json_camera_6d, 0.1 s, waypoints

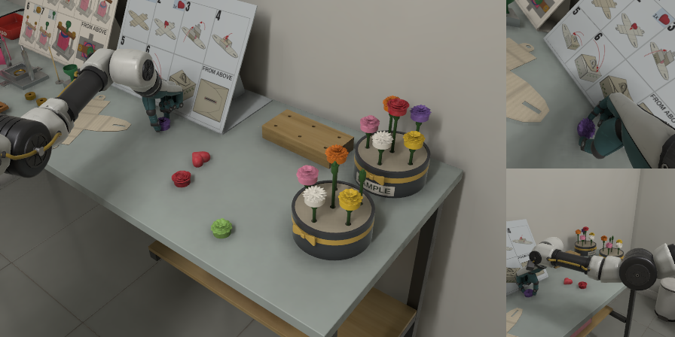R -219 -116 1326, 5 79 61, 29 -60 75, 22, tips 15 20 124, 15 71 125, 7 44 71, -10 40 63, -21 39 57. Base. Camera 725, -5 -79 -61
{"arm": {"position": [-0.219, -0.116, 1.326], "rotation": [-0.955, -0.140, 0.261, 0.292, -0.599, 0.745], "gripper": 0.022, "thumb": [0.015, 0.020, 0.124], "index": [0.015, 0.071, 0.125], "middle": [0.007, 0.044, 0.071], "ring": [-0.010, 0.040, 0.063], "little": [-0.021, 0.039, 0.057]}, "base": [0.000, 0.000, 0.000]}

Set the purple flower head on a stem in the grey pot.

{"arm": {"position": [-0.220, -0.133, 1.313], "rotation": [-0.955, -0.140, 0.263, 0.293, -0.597, 0.747], "gripper": 0.007, "thumb": [0.016, 0.032, 0.122], "index": [0.016, 0.059, 0.123], "middle": [0.007, 0.044, 0.069], "ring": [-0.010, 0.040, 0.061], "little": [-0.020, 0.040, 0.054]}, "base": [0.000, 0.000, 0.000]}
